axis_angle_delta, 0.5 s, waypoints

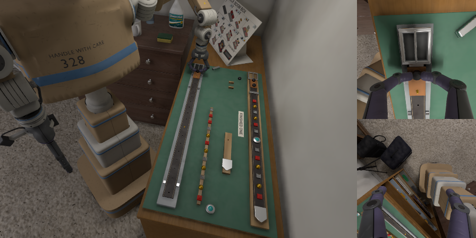R 307 -236 214, 0 1 -100, -100 1 0, 126, tips 0 -74 146, 0 74 147. L 120 553 35, 0 0 -100, 79 62 0, 13, tips 0 15 130, 0 -14 130. Base. Camera 772 -194 757, -47 45 -76, 65 76 4

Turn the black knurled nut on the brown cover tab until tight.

right position: 0.0 -0.1 0.0; index: 0.0 0.0 0.0
left rotation: 0.00 0.00 -1.00 60.8; gripper: 0.0; thumb: 0.0 -1.6 -1.1; index: 0.0 2.5 -1.8
base: 0.1 0.0 0.0
